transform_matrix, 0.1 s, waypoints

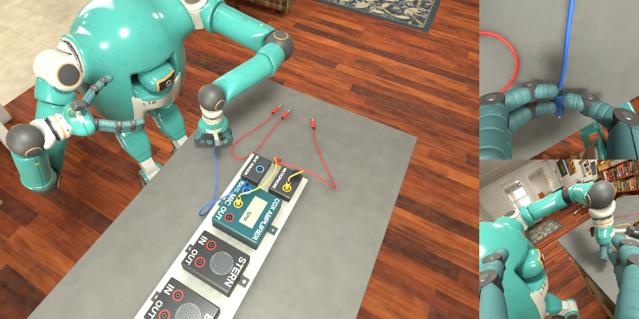R 301 -175 263, 0 99 -13, 92 -6 -40, 126, tips 0 -75 146, 12 74 147, -12 74 147. L 404 27 22, -12 7 -99, -54 -84 0, 4, tips 0 11 129, 12 -9 129, -12 -10 130. Base. Camera 948 -368 849, -43 40 -81, 67 74 1
right matrix: 0.402 0.916 0.002 0.301 0.121 -0.056 0.991 -0.175 0.907 -0.398 -0.133 0.263; gripper: 0.126; thumb: 0.000 -0.075 0.146; index: 0.012 0.074 0.147; middle: -0.012 0.074 0.147
left matrix: 0.834 -0.538 -0.120 0.404 -0.534 -0.843 0.071 0.027 -0.139 0.005 -0.990 0.022; gripper: 0.004; thumb: 0.000 0.011 0.129; index: 0.012 -0.009 0.129; middle: -0.012 -0.010 0.130
base: 0.000 0.000 0.000

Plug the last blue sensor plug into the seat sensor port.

right matrix: 0.402 0.916 0.002 0.300 0.121 -0.056 0.991 -0.176 0.908 -0.398 -0.134 0.262
left matrix: 0.825 -0.553 -0.117 0.404 -0.548 -0.833 0.074 0.027 -0.138 0.003 -0.990 0.090; gripper: 0.000; thumb: 0.000 -0.010 0.111; index: 0.012 0.009 0.117; middle: -0.012 0.010 0.116
